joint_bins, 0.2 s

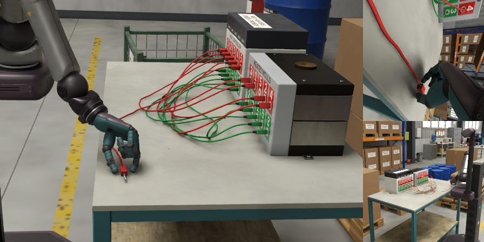R joints 77 46 20 113 -25 -28 -62, 372 -448 12, 6 -68 -73, 100 9 0, 14, tips 14 26 124, 15 68 125, 7 43 74, -10 40 66, -21 39 60. Torso joints 680. Base. Camera 357 -1601 574, 12 93 -36, 99 -11 5

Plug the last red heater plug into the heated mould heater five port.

128 128 128 128 128 128 128 0 129 136 126 129 120 126 128 128 125 128 128 126 128 128 126 128 128 128 128
